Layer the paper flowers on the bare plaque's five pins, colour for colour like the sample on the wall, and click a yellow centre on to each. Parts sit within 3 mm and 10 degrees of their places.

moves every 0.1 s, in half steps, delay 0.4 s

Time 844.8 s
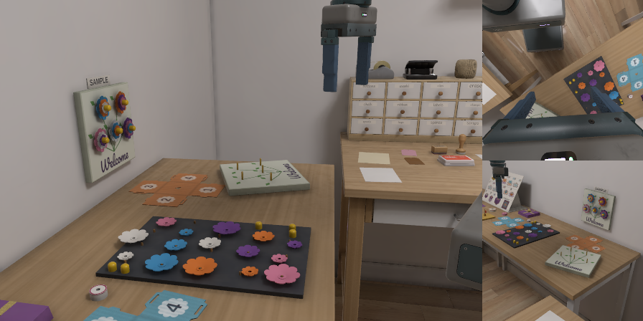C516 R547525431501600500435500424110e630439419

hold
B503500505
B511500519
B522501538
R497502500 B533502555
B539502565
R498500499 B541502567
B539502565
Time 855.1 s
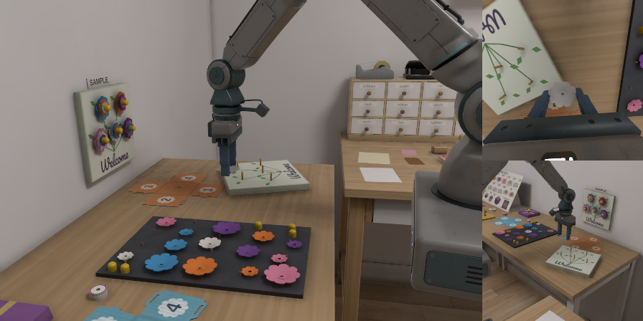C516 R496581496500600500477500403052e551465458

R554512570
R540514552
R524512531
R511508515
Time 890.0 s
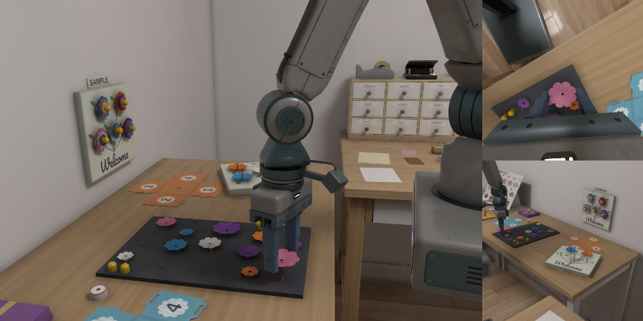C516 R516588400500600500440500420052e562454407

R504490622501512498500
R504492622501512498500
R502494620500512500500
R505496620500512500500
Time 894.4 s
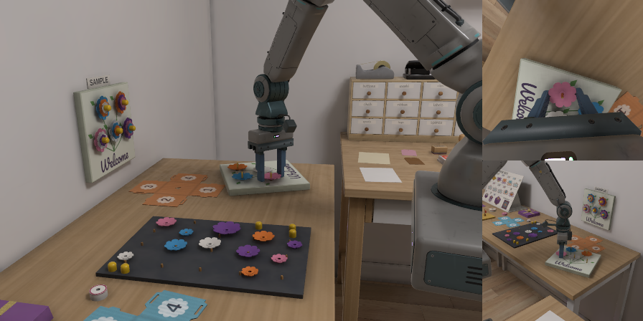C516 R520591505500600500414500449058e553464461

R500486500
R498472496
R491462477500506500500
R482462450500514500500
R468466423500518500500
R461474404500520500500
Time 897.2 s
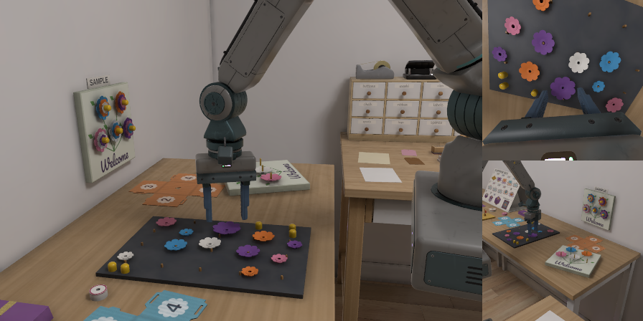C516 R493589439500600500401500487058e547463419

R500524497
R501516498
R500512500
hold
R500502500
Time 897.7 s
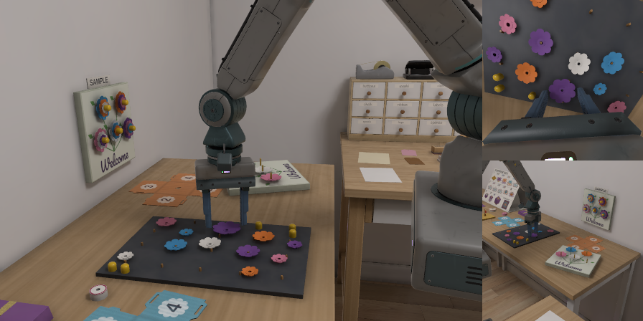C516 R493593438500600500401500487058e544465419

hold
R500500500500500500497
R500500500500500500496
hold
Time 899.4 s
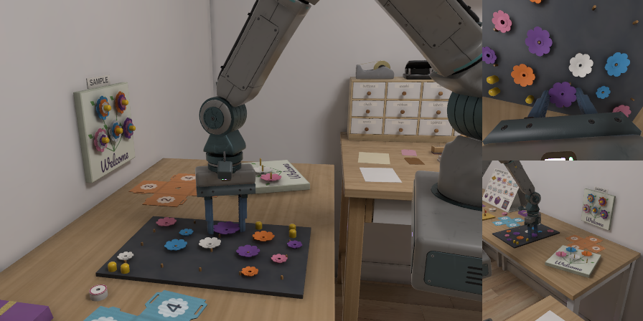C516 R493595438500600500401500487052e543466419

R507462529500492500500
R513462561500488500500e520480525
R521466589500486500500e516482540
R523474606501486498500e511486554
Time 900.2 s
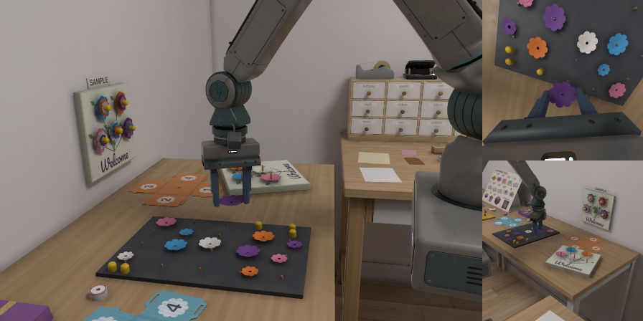C516 R496583455500600500403500477052e549460427

R525494613501488498500
R525496613501488498500
R525498613502488501500
R526500611502488501500
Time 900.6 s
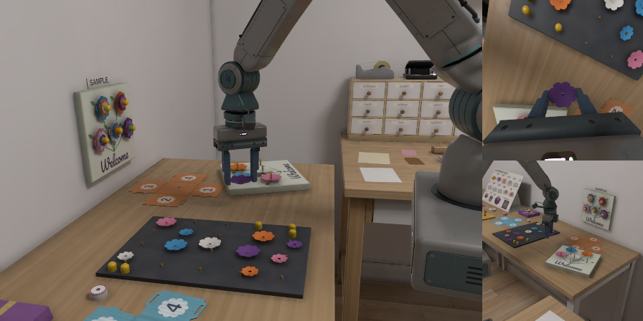C516 R501581478500600500405500469052e551460440

R526502611500488500500
R525502613501488498500
R526506614501488498500
R524508610500488500500
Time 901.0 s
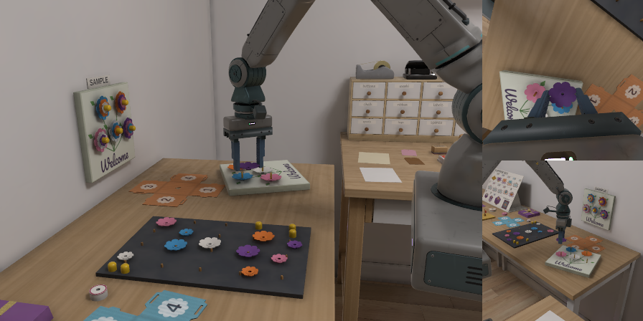C516 R506581501500600500408500460052e551463453

R524512605500490500500
R520514588500492500500
R515516565502494501500
R509514539
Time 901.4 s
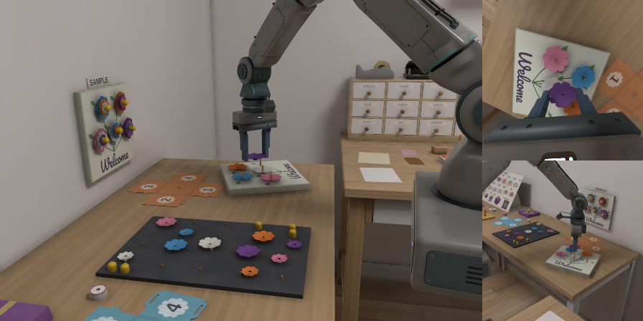C516 R511582524500600500412500453052e552469467

R503510518
R500506503
R500502500
hold
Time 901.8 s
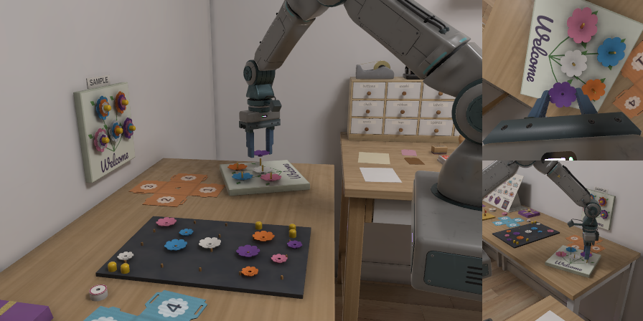C516 R514585538500600500414500449052e552475477

hold
hold
hold
hold
R498502499
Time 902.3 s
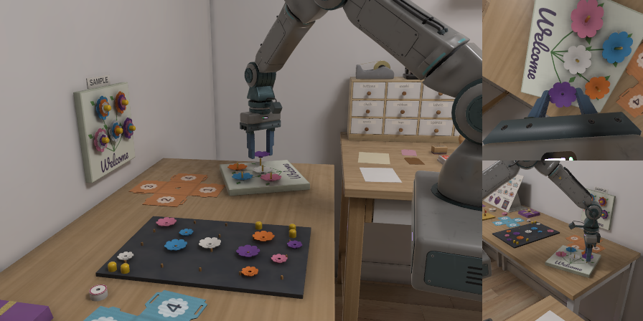C516 R514586539500600500414500449052e552476477

hold
R498504499
R500504500
R500506500
R500506500
R500506500
hold
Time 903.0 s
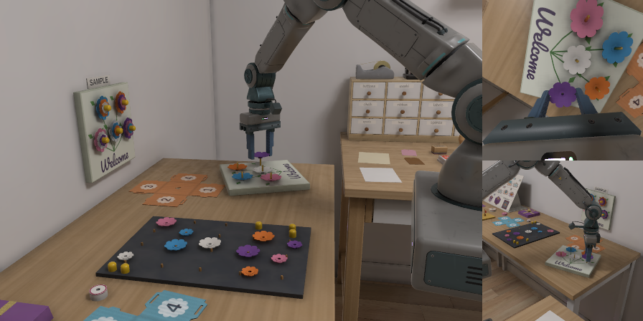C516 R514586539500600500414500449052e552476477

R500502500
hold
hold
R500506500
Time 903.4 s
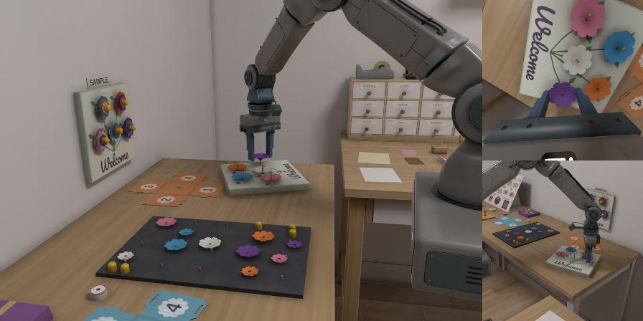C516 R514587539500600500414500449052e552476478

R500512500
R500516500
R500516500
R500514500
R500512500500500500507
R500508500
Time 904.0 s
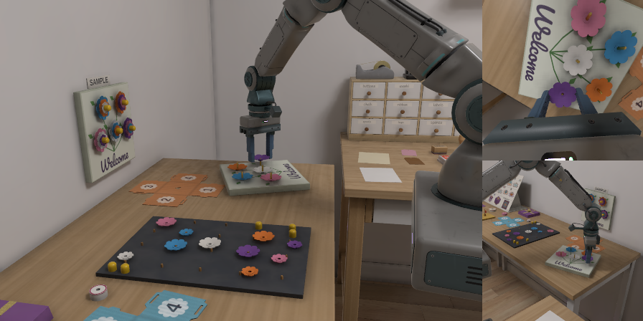C516 R514589539500600500414500449052e551478478

hold
hold
hold
hold
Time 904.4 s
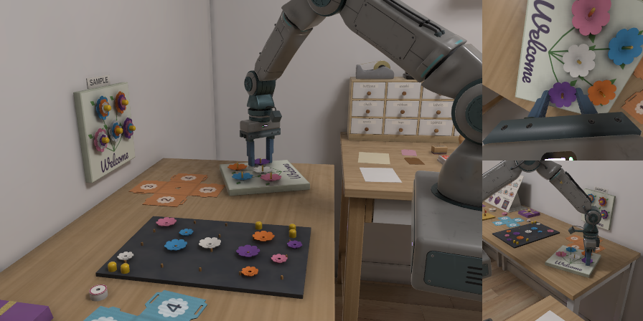C516 R514592539500600500414500449059e550479479

R501486498
R501472496500498500497
R499462473500492500500
R497464448500486500500
R495470417500482500497
R495476395500482500500
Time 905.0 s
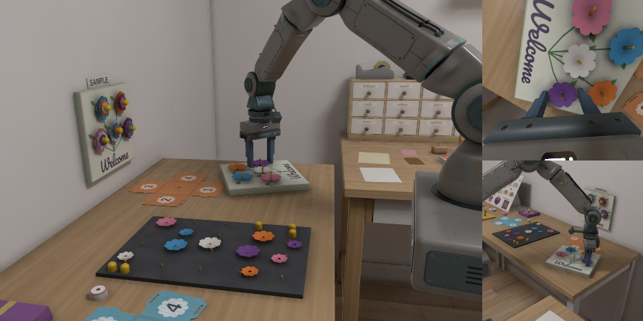C516 R514590538500600500414500449059e551477478

R497482384498482499497
R495486383498482499500
R495492383500482500497e509462431
R493494381500484500500e510466433
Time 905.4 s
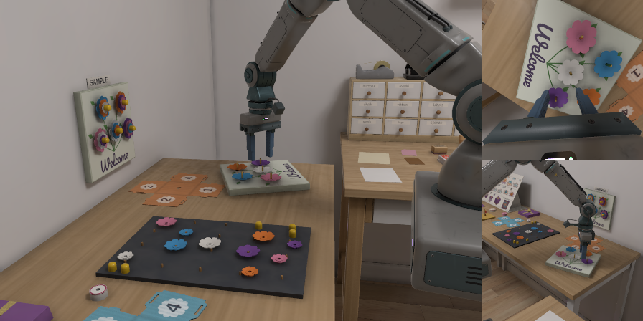C516 R514584526499600500420500440053e554468469

R495496380500484500497
R495498383498484499500
R495500383498484499500
R493500381500486500500
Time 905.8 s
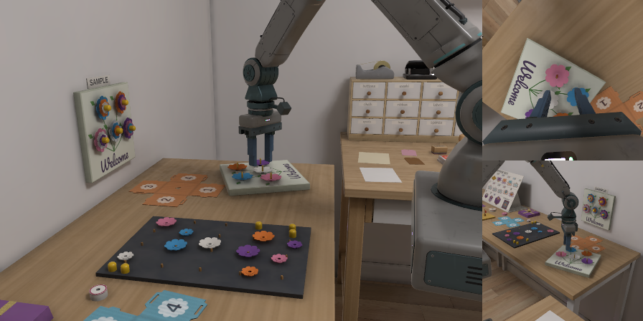C516 R513581502500600500428500431047e556459455

R495502383500486500500
R496504381498484499500
R493508381498484499500
R495510383500484500500
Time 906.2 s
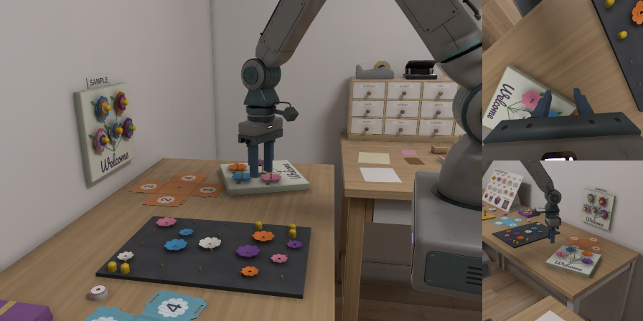C516 R512581478500600500436500423044e559454443

R497514384499486502500
R495518388499486502500
R495522407500488500500
R497524429
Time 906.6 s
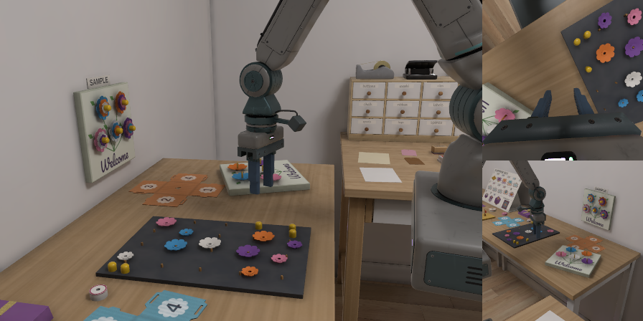C516 R511582454500600500445500417044e560453433

R498522459
R499514483497498500500
R500508497
hold
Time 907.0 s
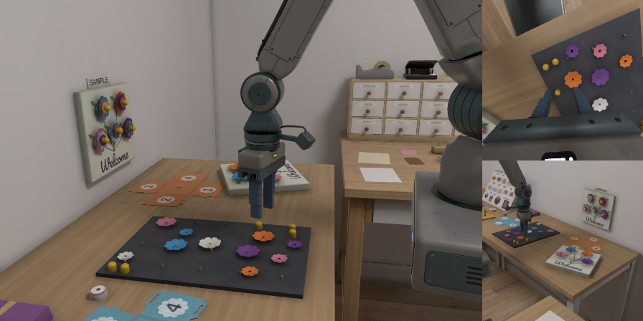C516 R511586433500600501453501412044e558454424

R500500500
hold
hold
hold
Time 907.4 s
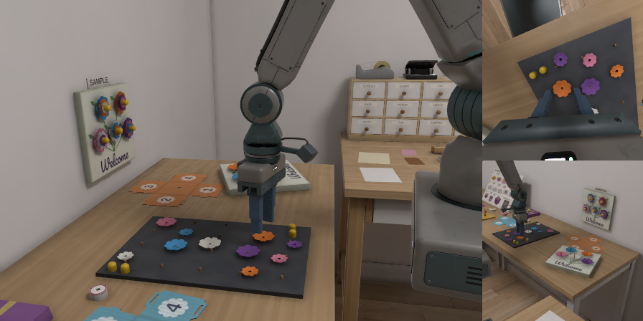C516 R510588429500600500453500411044e557455424

hold
R500504500
R502508501
R502510501
R500512500
R500516500
R500520500
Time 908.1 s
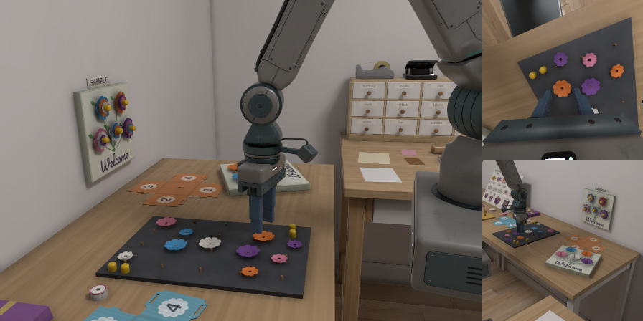C516 R510589429500600500454500411044e556455424

R500518500
R500514500
hold
hold
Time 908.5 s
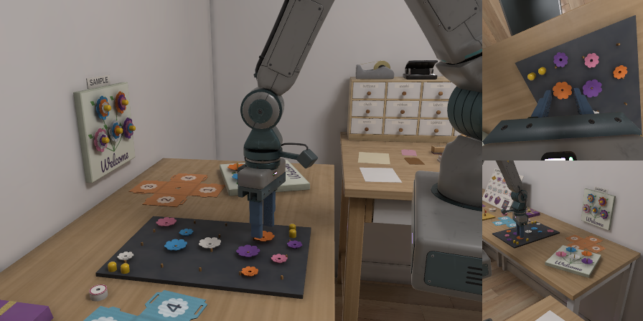C516 R510592429500600500454500411044e554457424

hold
R500500500500502500497
R500500500500502500496
hold
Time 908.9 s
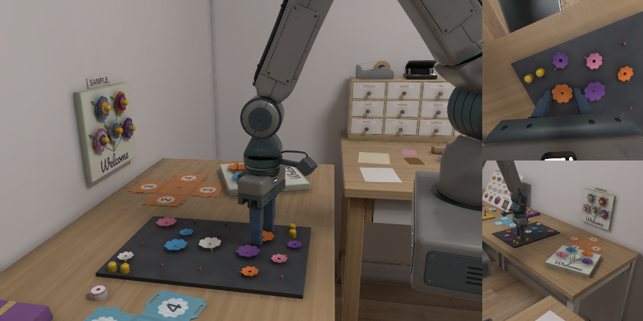C516 R510594429500600500454500411044e552458424

R502500501500500500497
hold
R500500500
R500500500500500500496
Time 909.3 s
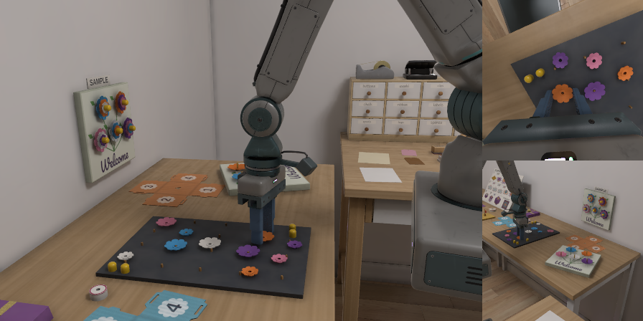C516 R510594429500600500453500412040e552458424

R500500500500500500509
R500500500500500500497
hold
hold
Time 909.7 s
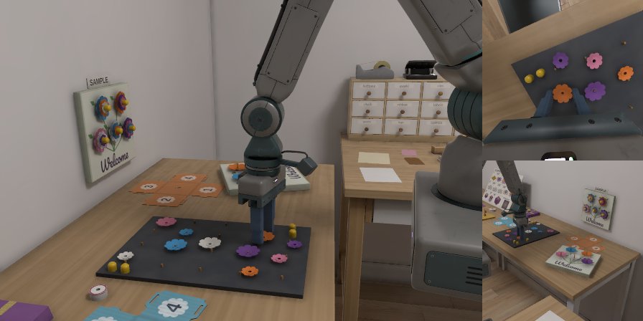C516 R511594429500600500453500412037e552458424

R500500500500500500496
R500500500500500500509
R500500500500500500497
hold
hold
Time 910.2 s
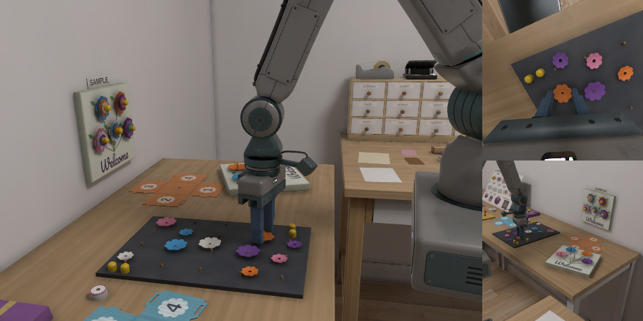C516 R511594429500600500453500412034e552458424

R500500500500500500509
R500500500500500500497
R500500500500500500509
R500500500500500500509
hold
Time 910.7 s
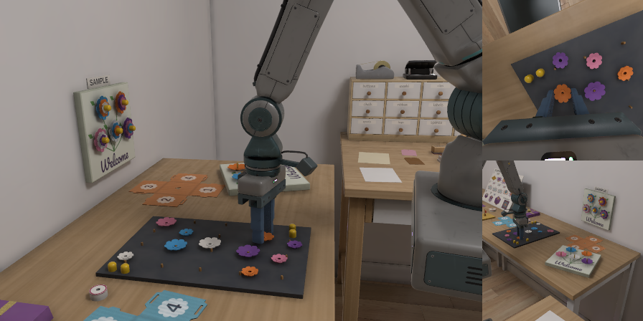C516 R511594429500600500453500412033e552458424

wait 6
R500496500
R500492500
R502484501
R500478503
R500468513
R497460529500502500500
R492460562500504500500
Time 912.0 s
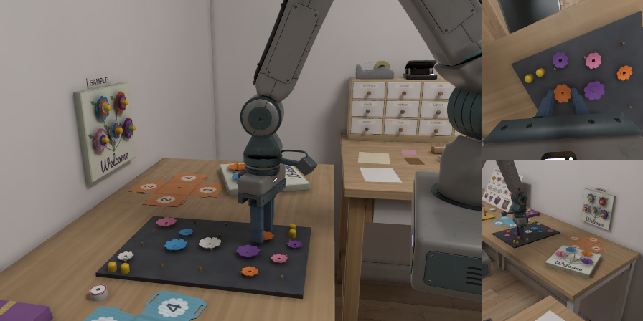C516 R510593429500600500453500412033e554457424

R489464590500506500500
R487474610500508500500
R488480616501508498500
R486488615501506498500
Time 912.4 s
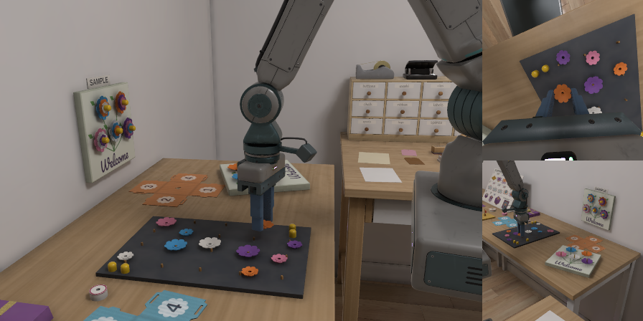C516 R510586433500600500452500412033e559454427

R485490616500506500500
R485494616502506501500
R487496617502506501500
R486500615502506501500
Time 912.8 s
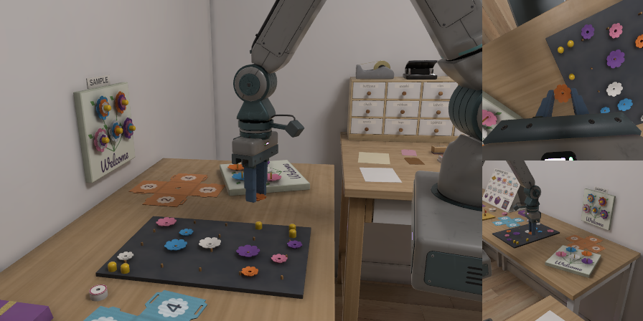C516 R507581455500600500448500415033e558454437

R486502615500506500500
R486506615500506500500e474534552
R487510610
R489514590502504501500
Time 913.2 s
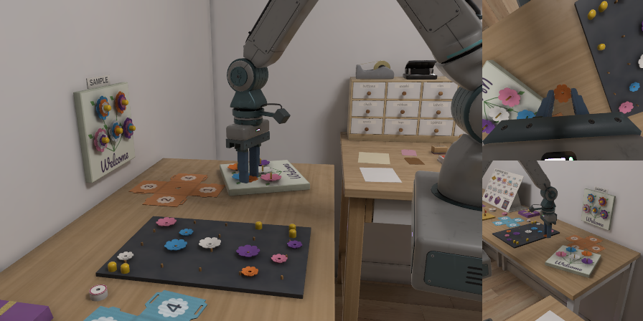C516 R504580479500600500444500417033e555458448

R491514569
R496512539
R497510519
hold
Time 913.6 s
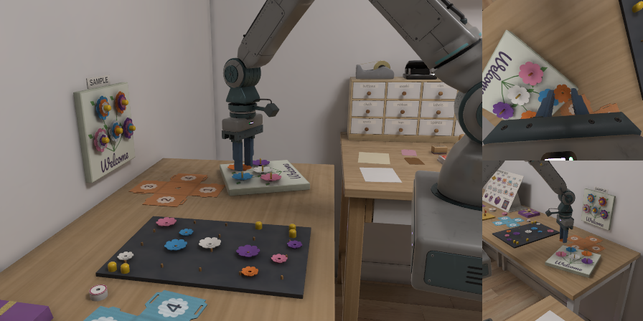C516 R501582501500600499442499419033e551465459

hold
hold
hold
hold
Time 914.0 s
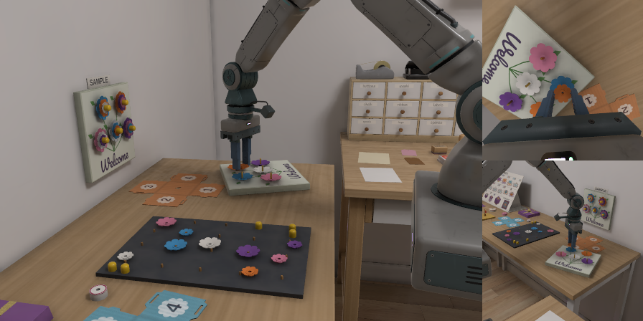C516 R500584509500600500441500419033e549468462

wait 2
R501502498
R504504498
R501506498
R500504500
R500504500
R500504500
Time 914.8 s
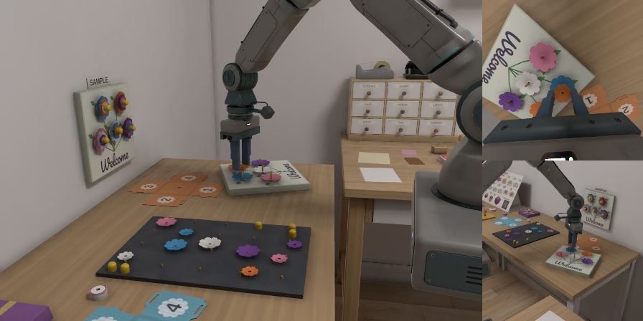C516 R500584509500600500441500420033e549468462

R500506500
R500506500
R500504500
R500504500
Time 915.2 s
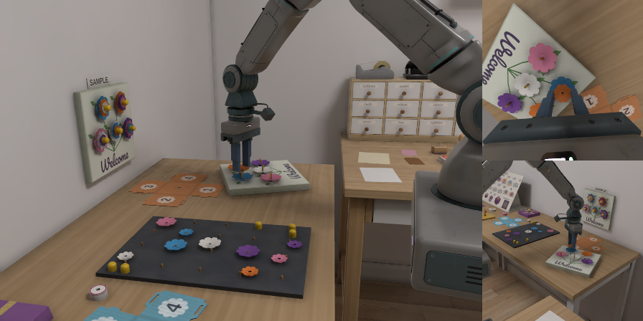C516 R501585509500600500441500420033e549469463

hold
hold
hold
R500506500
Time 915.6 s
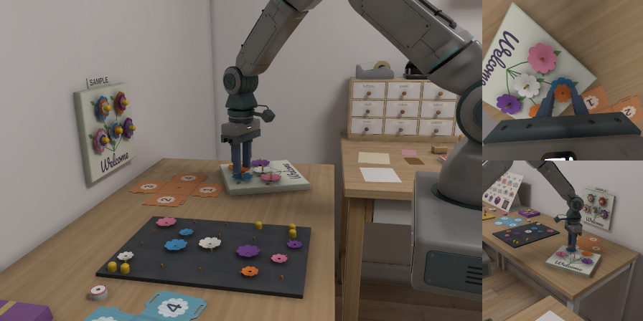C516 R501586509500600500441500420033e549469463

R500512500
R500514500
R500512500500500500512
hold
hold
